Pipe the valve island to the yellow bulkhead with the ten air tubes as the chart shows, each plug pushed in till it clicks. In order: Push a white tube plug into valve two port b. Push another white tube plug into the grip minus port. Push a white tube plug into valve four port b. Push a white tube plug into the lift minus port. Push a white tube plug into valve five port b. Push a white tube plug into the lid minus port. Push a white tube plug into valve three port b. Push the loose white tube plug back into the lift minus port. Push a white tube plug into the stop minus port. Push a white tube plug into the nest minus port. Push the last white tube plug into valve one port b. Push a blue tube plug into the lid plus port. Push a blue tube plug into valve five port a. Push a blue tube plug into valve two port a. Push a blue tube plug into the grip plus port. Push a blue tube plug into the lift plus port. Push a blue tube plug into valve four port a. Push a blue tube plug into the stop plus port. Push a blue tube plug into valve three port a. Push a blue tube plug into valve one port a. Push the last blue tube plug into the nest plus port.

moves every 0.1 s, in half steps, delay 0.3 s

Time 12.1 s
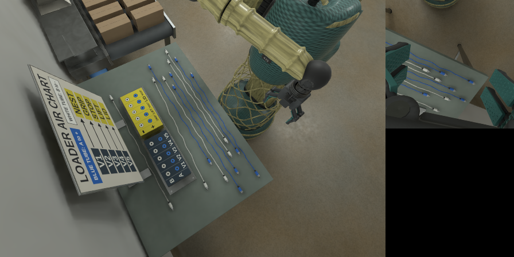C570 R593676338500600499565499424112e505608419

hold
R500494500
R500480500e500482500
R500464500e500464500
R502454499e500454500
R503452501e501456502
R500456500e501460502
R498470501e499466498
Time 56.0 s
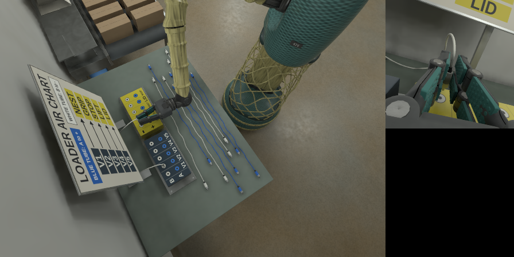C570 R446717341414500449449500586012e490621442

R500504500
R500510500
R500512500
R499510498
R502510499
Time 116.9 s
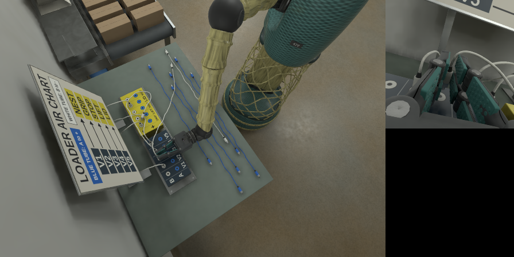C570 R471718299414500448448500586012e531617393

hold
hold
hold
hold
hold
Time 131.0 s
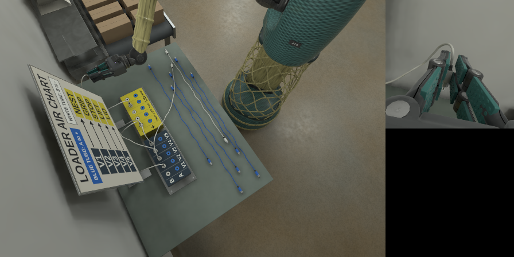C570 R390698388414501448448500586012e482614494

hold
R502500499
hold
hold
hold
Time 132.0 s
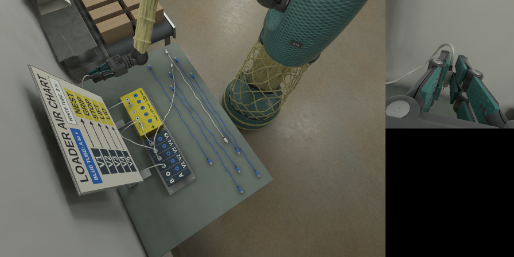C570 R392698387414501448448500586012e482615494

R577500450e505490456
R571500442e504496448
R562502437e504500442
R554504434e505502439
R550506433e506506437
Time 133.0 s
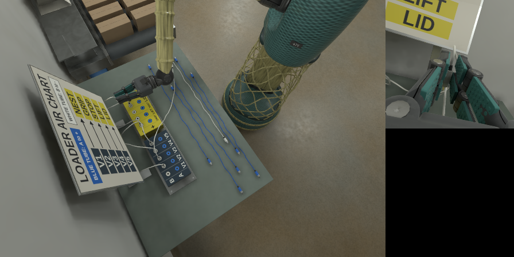C570 R425700360414500449449500586012e486610469

R570538486e505518455
R544556490e500532454
R518566490
R491552489
R476532484
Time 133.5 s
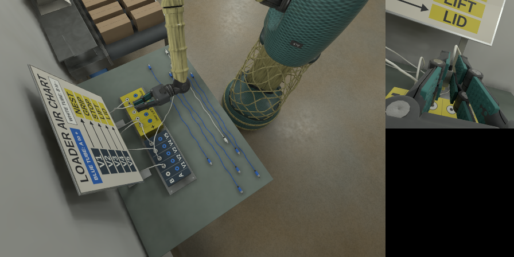C570 R445708354414501449449500586012e488612457

R477514486
R485504489
hold
hold
hold
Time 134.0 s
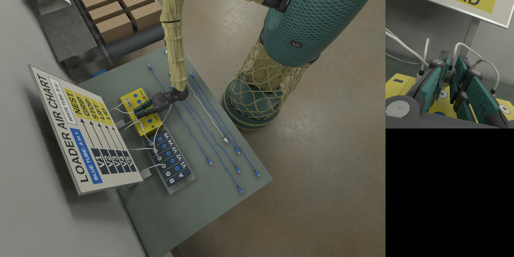C570 R441719350414500449449500586012e487621449

hold
hold
R498498501
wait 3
R500504500
R500510500
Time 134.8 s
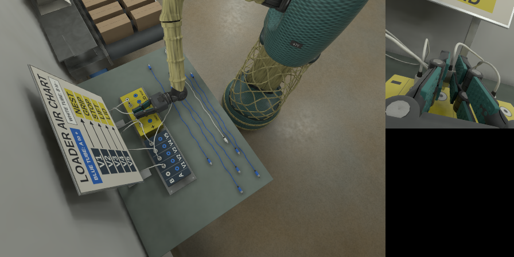C570 R440718350414500449449500586012e487621450

R500512500
R502512499
R503512501
R503510501
R503506501
hold
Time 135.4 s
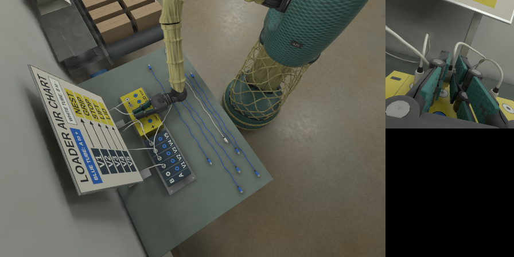C570 R440721350414500449449500586012e487623449

R505504502
hold
R505504502
R506504504
hold
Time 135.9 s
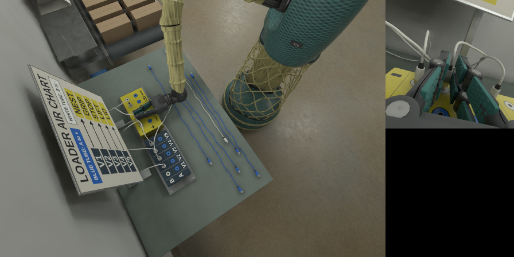C570 R440722350414499449449500586012e487624448

hold
R506506504e502500495
R508510503e503500492
R508520503
R508528503
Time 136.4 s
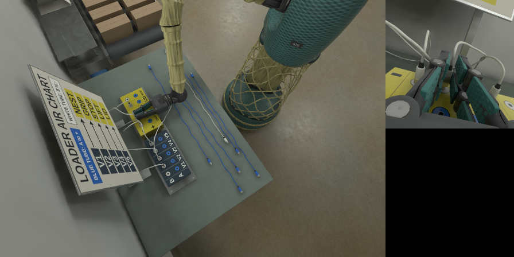C570 R440722350414499449449500586012e487624448

R506526504
R505516502
R503504503
R503496503
hold
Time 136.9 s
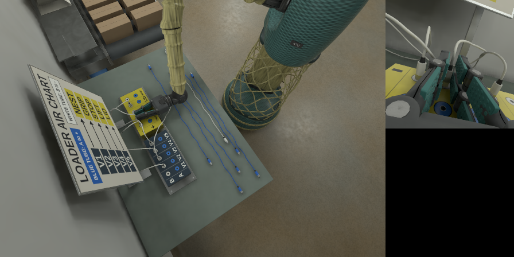C570 R441724350414498449449500586013e487626446

R505498502
hold
hold
R505500502500500500510
R505500502500500500509
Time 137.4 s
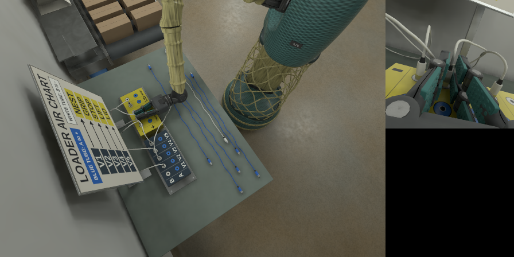C570 R440724350414500448448500586012e487625447

hold
R502498499
R505498502
R514494507
R529484518
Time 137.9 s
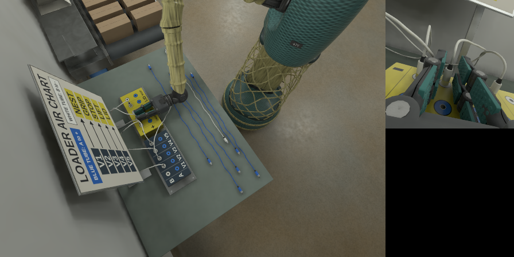C570 R441724350414500449449500586021e487625447

R546470526e502470521
R555446533500500500513e508450529
R555418533
R550410535506496500500e504438576
R538426538517490499500e502438592
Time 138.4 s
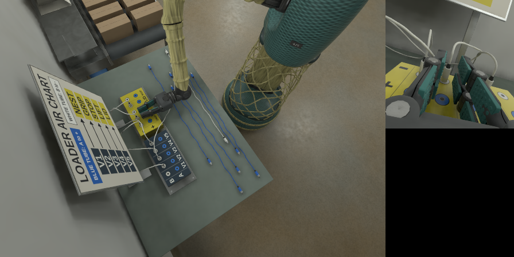C570 R447721354414500448448500586021e487621450

R528442540523484497500e513432592
R525462548529480496500e524426588
R525478559534478494500e533422584
R524490568540480492500e553404558
R523502575546480491500e571394540
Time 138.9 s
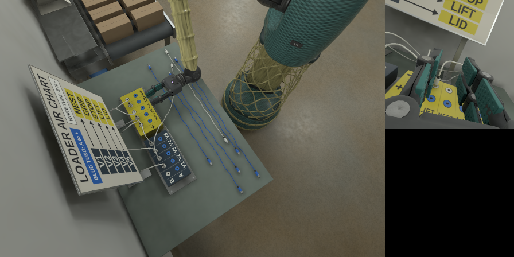C570 R459702364419507442442492581034e489604470

R523510579552482489500e581394527
R522514582555484487500e593394504
R519514581557486485500e605394475
R518516579557490485500e613402448
R520516578556490483500e617414427
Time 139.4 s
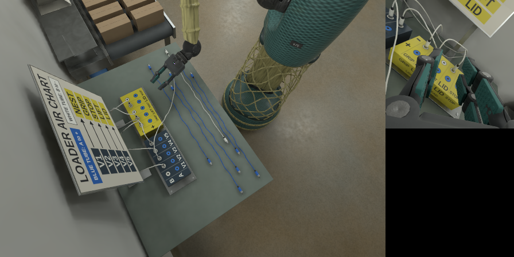C570 R466701383433537436426468559034e504578486

R522516582554488479500e615428419
R523514586553488476500e600446423
R523516590551486472500e576464439
R524522592547482467500
R523530590541478463500
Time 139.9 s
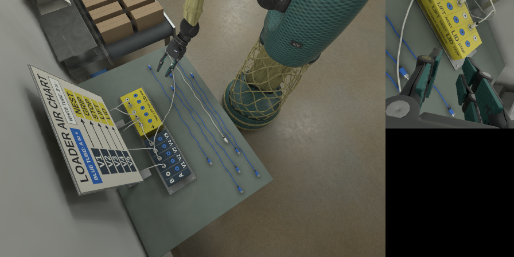C570 R472706406449574457414458529034e532555474

R521540585538478462500e487514475
R516554563532482467500e463530468
R510564539525484472500e448542459
R507564517519488477500e446546455
R502552504513492486500e458540461
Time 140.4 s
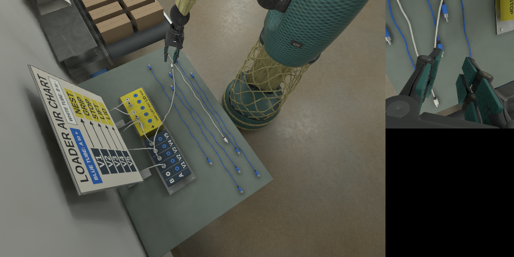C570 R478713431481597485402480498034e540551466

R501534502508494492500e471528473
R503520501503498497500e484516487
hold
hold
R501498497
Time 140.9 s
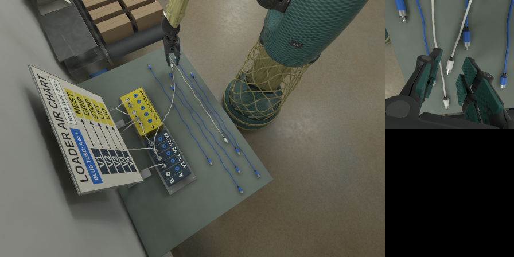C570 R480728436499600500401499485034e528562457

hold
hold
R498510501500498500484
R497520503500496500500
R495534504500494500500
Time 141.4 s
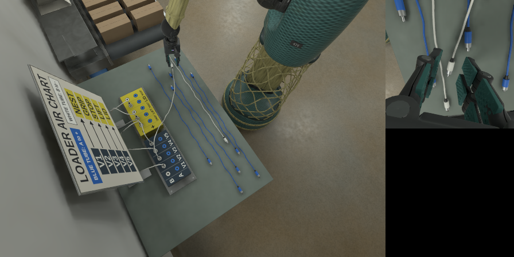C570 R480729436500600500401500486034e528562457

R493544505500490500500
R495542504500492500500
R496532502
R498520501
R500512500
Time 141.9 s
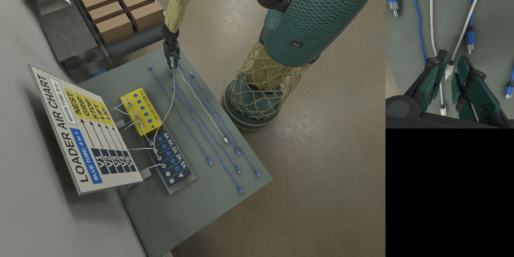C570 R479736437500600500402500480018e522567456

R502506499
hold
hold
R502502499500500500482
hold
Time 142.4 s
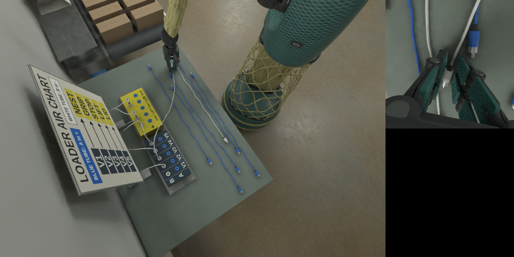C570 R478741437500600500402500479018e518571454

R500500500
hold
hold
hold
hold
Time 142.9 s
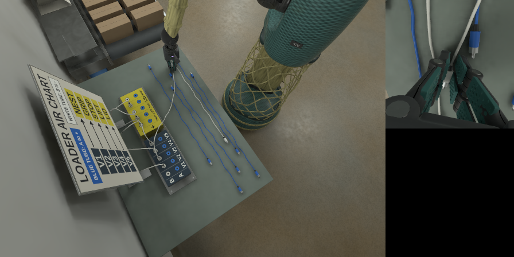C570 R478742437500600500402500479012e518572454

R500488500
R500472500
R502450499499502503500
R500428496498504505500e548452525
R493406488495508509500
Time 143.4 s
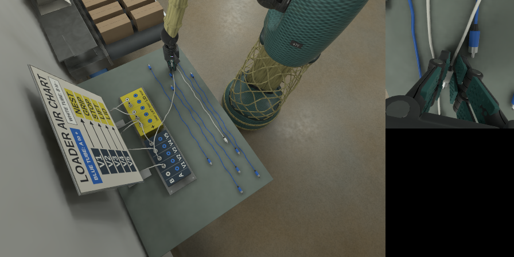C570 R478741437500600500402500479012e518571454

R484392478492512512500
R473388468492516516500
R463390455489518520500
R456394443488520523500
R450402439486522523500e565470485
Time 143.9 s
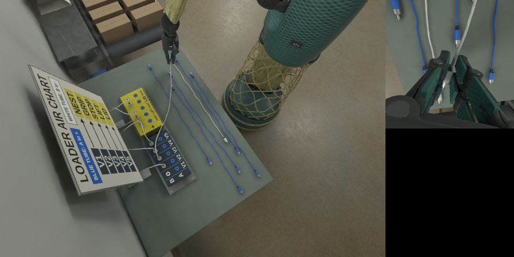C570 R476719434493600496401493485012e534557461

R446404434484522524500e557476487
R446404434481520523500e557482480
R446402434480520526500e555486477
R448404433479520526500e549490477
R446406434476518525500
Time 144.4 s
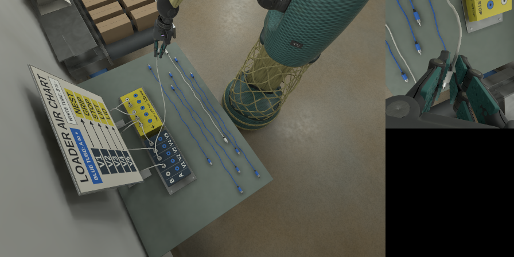C570 R463691419472595488404472507012e554547458

R442406434473516524500
R436414431471514523500
R429422430468514522500
R420436428466512523500
R411448427464510522500
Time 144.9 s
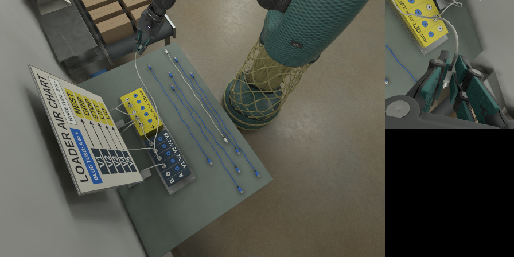C570 R448664401448582476416456532012e566544452

R404458426461508521500
R400466427463508520500
R401472429463508520500
R404482428462508518500e391554520
R415516438463508516500e382566519
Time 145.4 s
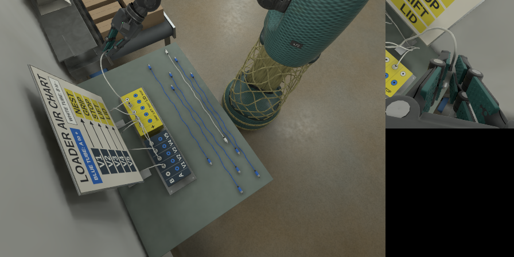C570 R425647380431560460430455555012e554548453

R437558453465508515500e376578531
R478594483465506515500e377580558
R516612513466504512500e387578576
R539616525467504510500e396582572
R548616525470504506500e409586556
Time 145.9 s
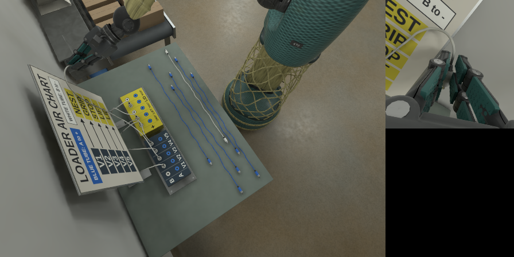C570 R401648363420535452441467574012e526564456

R554616529473502507500e420586542
R561606537473502507500e432580535
R579584547474500506500e449564539
R592568554478500505500e462552538
R583576547484500504500e463556520
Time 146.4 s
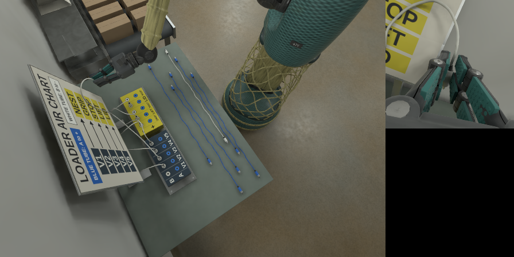C570 R410679368415513449448486584012e501585470

R562596533488500503500
R527606512e449598508
R497598499e455596502
R481570491
R480542484
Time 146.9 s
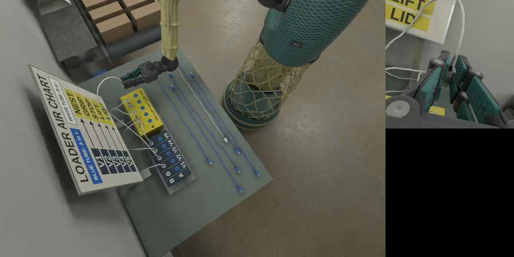C570 R430701380414501449449499586012e489602476

R485520485
R489506489
hold
R497500499
hold
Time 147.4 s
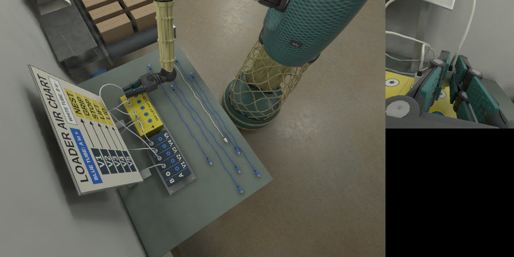C570 R425718378414500449449500586012e482618473

hold
hold
hold
R504498500
hold
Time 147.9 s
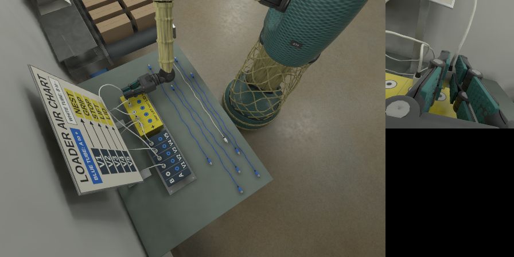C570 R424719377414500449449500586012e482618473

hold
hold
R502508499
R502518499
R502518499
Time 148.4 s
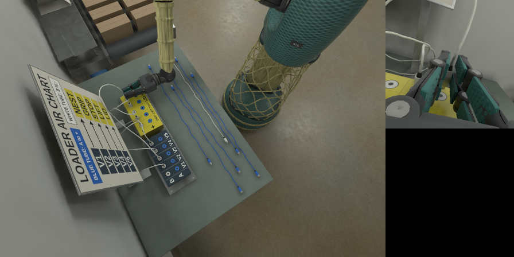C570 R424718377414500449449500586012e482618473

R500512500
R501512502
R503516501e499508487
R502522499
R502526499
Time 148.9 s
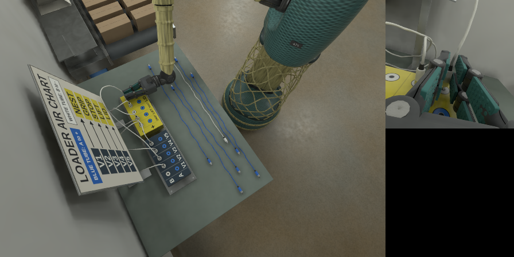C570 R424722377414500449449500586012e481621471

R502524499
R502514499
R502504499
R502494499
hold
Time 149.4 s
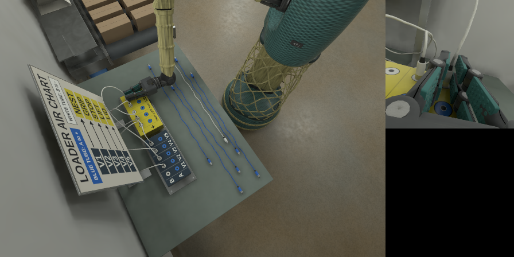C570 R424725377414498449449500586012e481624469

R502498499
hold
hold
R504498498500500500510
R504498498500500500509
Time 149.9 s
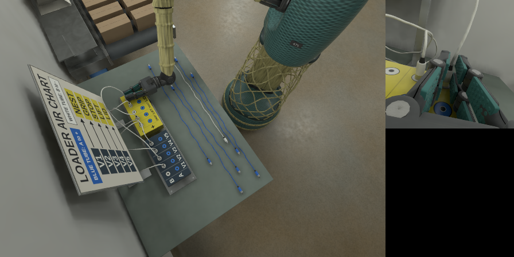C570 R424725377414500449449500586012e481623470

hold
hold
R506498504
R515494511
R532482519e503482518
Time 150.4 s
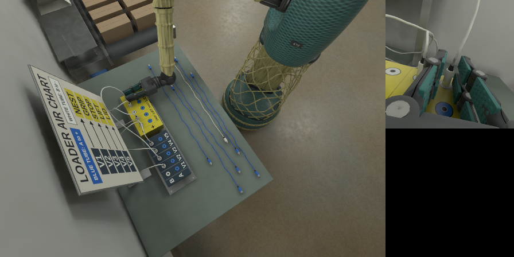C570 R425724377414500449449500586021e481623470

R548466527e507470527
R555442533500500500513e512452545
R555418533502500499500e520434557
R551412533508500499500e537408541
R539430536522500495500e563378500
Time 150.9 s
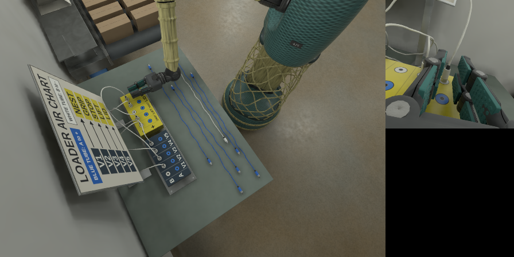C570 R433720382414501449449500586022e482619474

R532444539534500492500e576372490
R530458550542500491500e581378501
R531476567551498487500e591382499
R530492576557496485500e599386487
R530502576558494484500e601398472
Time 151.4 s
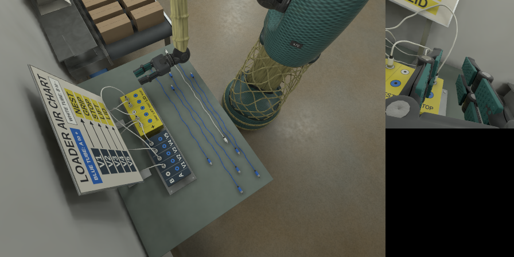C570 R444701391415514449447486584034e495592481

R529510574558490482500e599412462
R527512573557488480500e600424454
R525514574554484479500e592438450
R527514573553482477500
R527514575553478476500
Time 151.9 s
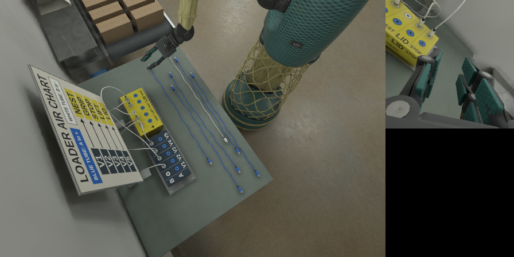C570 R453701412424550459437455563034e519564478

R527514575551476476500
R527514575548472475500
R527514575547470472500
R528514577544470471500
R529514579542468471500
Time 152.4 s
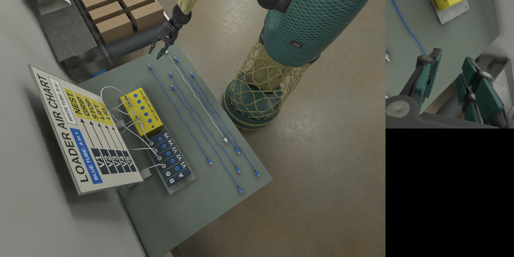C570 R460706433444579476417448523034e539552468

R529522579537464469500
R528532577534462466500
R524546568527464467500
R518558547516466467500
R511562526507470471500
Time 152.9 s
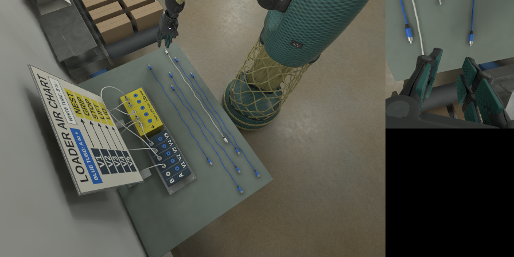C570 R468711454473596496407472477034e542550470

R505558513501478478500
R503544503498486486500
R504526498497492493500
R502510499e485512515
R502502499500500500500e494504507
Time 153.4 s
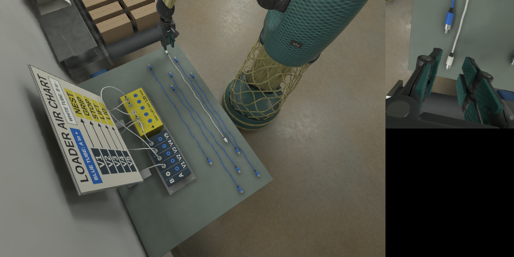C570 R471726463498600501413499451034e524560482

hold
hold
hold
hold
hold
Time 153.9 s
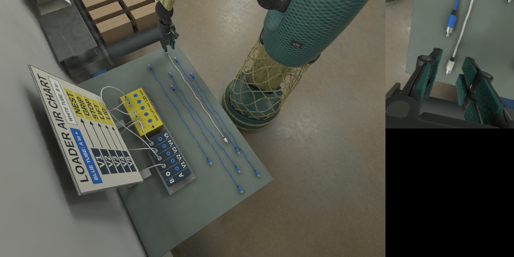C570 R472729462500600500414500449034e520563486

R498500501
hold
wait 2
R502510499500500500490
R499522498
R495536498500502500500
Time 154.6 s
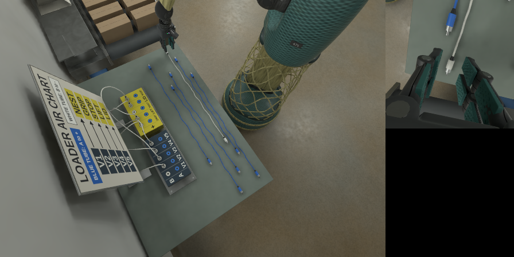C570 R471729463500600500414500449034e519563486

R495546498500504500500
R498542496
R499530498
R500520500
R502512499
